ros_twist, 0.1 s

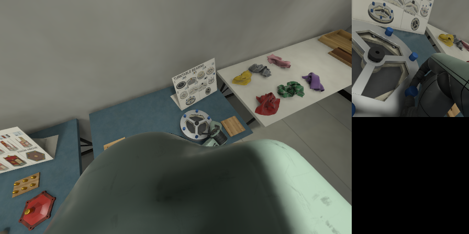R 248 -411 823, 0 0 -100, 66 -75 0, 8, tips 22 36 128, 24 73 130, 8 54 75, -13 52 68. Base. Camera 86 -30 1678, 41 -22 -89, -47 -88 0

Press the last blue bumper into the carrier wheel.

twist: {linear: {x: 0.001, y: 0.002, z: 0.026}, angular: {x: 0.00, y: 0.00, z: 0.00}}
gripper: {position: 0.010}
thumb: {thumb_x: 0.000, thumb_y: 0.000, thumb_z: 0.000}
index: {index_x: 0.000, index_y: 0.000, index_z: 0.000}
middle: {middle_x: 0.000, middle_y: 0.000, middle_z: 0.000}
ring: {ring_x: 0.000, ring_y: 0.000, ring_z: 0.000}
cmd_vel: {linear: {x: 0.000, y: 0.000}, angular: {z: 0.00}}
